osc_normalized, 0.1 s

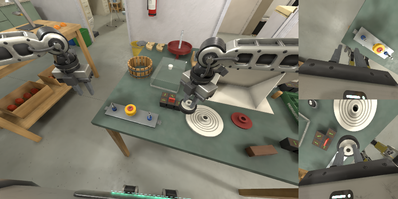R 406 -136 161, 0 -1 -100, -81 -58 1, 27. L 419 301 172, 0 0 -100, 13 -99 0, 38. Base. Camera 116 6 513, 64 5 -77, 8 -100 0

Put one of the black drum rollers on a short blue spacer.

[-0.002, 0.152, 0.000, 0.000, 0.000, 0.000, 0.99, 0.000, 0.000, 0.000, 0.000, 0.000, 0.000, 0.32, 0.000, 0.000, 0.000]
